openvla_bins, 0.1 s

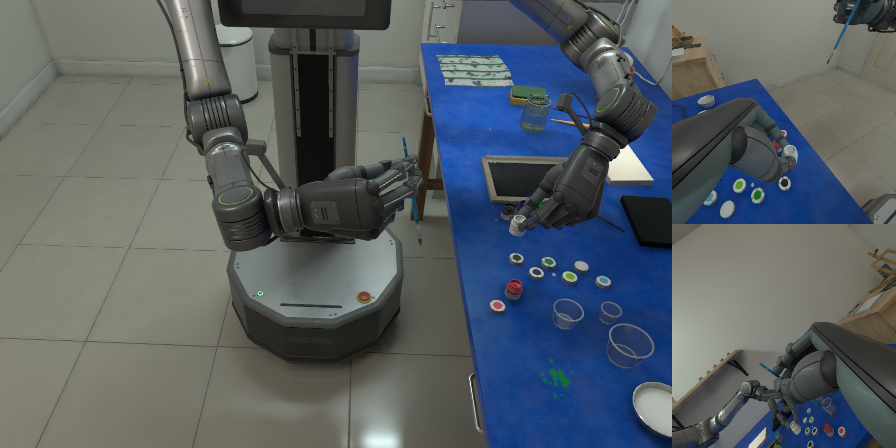R 100 -82 784, 78 -42 47, 60 28 -75, 1, tips 18 45 148, 28 64 149, 7 64 149, -12 51 67, -26 49 60. L 350 -10 1000, -49 55 67, 25 -65 71, 5, tips 19 -40 148, 18 -73 149, 7 -54 75, -12 -51 67, -26 -50 61. Camera 1536, 0 -74 -67

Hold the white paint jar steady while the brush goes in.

128 128 128 128 128 128 0 128 128 128 128 128 128 128 128 128 128 128 128 128 128 128 115 135 117 127 132 130 0 127 128 127 128 128 128 128 128 128 128 128 128 128 128 128
